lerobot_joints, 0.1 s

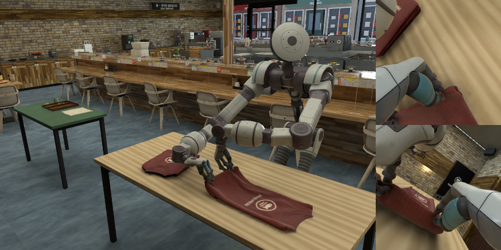R joints 71 21 -36 52 115 -77 -90, 823 -54 78, 0 64 -77, 1 77 64, 0, tips 22 47 153, 29 68 156, 5 64 154. L joints 90 15 -80 88 64 -94 -20, 645 -55 77, -1 64 -77, 1 77 64, 0, tips 22 -41 154, 31 -62 155, 7 -62 155. Torso joints 451. Base. Camera 2004 1026 909, -66 -69 -30, -72 70 -4
{"right_j1.pos": 71.1, "right_j2.pos": 20.6, "right_j3.pos": -35.9, "right_j4.pos": 52.4, "right_j5.pos": 115.4, "right_j6.pos": -76.6, "right_j7.pos": -90.3, "right_grip.pos": 0, "right_thumb_x.pos": 21.8, "right_thumb_y.pos": 47.2, "right_thumb_z.pos": 152.6, "right_index_x.pos": 29.4, "right_index_y.pos": 67.9, "right_index_z.pos": 155.6, "right_middle_x.pos": 5.1, "right_middle_y.pos": 64.2, "right_middle_z.pos": 154.1, "left_j1.pos": 89.6, "left_j2.pos": 14.8, "left_j3.pos": -80.4, "left_j4.pos": 88.0, "left_j5.pos": 64.3, "left_j6.pos": -93.9, "left_j7.pos": -19.7, "left_grip.pos": 0, "left_thumb_x.pos": 21.7, "left_thumb_y.pos": -41.5, "left_thumb_z.pos": 154.3, "left_index_x.pos": 30.5, "left_index_y.pos": -62.2, "left_index_z.pos": 154.8, "left_middle_x.pos": 6.5, "left_middle_y.pos": -61.9, "left_middle_z.pos": 154.7, "t1.pos": 450.7, "forward.pos": 0.0, "left.pos": 0.0, "turn_left.pos": 0.0}

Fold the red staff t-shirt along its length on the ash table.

{"right_j1.pos": 71.3, "right_j2.pos": 21.1, "right_j3.pos": -36.6, "right_j4.pos": 51.9, "right_j5.pos": 114.1, "right_j6.pos": -76.7, "right_j7.pos": -90.5, "right_grip.pos": 0, "right_thumb_x.pos": 26.2, "right_thumb_y.pos": 82.2, "right_thumb_z.pos": 136.4, "right_index_x.pos": 28.7, "right_index_y.pos": 39.7, "right_index_z.pos": 142.4, "right_middle_x.pos": 6.6, "right_middle_y.pos": 52.9, "right_middle_z.pos": 148.1, "left_j1.pos": 88.5, "left_j2.pos": 14.5, "left_j3.pos": -80.1, "left_j4.pos": 87.6, "left_j5.pos": 63.6, "left_j6.pos": -91.8, "left_j7.pos": -19.9, "left_grip.pos": 0, "left_thumb_x.pos": 26.5, "left_thumb_y.pos": -83.9, "left_thumb_z.pos": 136.0, "left_index_x.pos": 27.6, "left_index_y.pos": -36.3, "left_index_z.pos": 141.5, "left_middle_x.pos": 6.4, "left_middle_y.pos": -49.9, "left_middle_z.pos": 147.8, "t1.pos": 450.5, "forward.pos": 0.0, "left.pos": 0.1, "turn_left.pos": 0.0}
